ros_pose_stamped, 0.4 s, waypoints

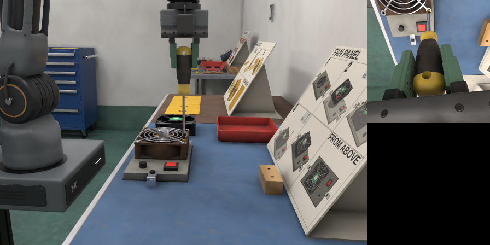R 442 -47 233, 1 -2 -100, 99 15 0, 31. Base. Camera 503 -768 288, -8 97 -25, 100 9 1
pose: {position: {x: 0.4416, y: -0.0474, z: 0.2331}, orientation: {x: 0.653, y: 0.758, z: -0.005, w: 0.009}}
gripper: {position: 0.0313}
base: {forward: 0.0000, left: 0.0000, turn_left: 0.000}

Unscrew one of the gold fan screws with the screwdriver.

pose: {position: {x: 0.4423, y: -0.0474, z: 0.2359}, orientation: {x: 0.669, y: 0.743, z: -0.007, w: 0.008}}
gripper: {position: 0.0217}
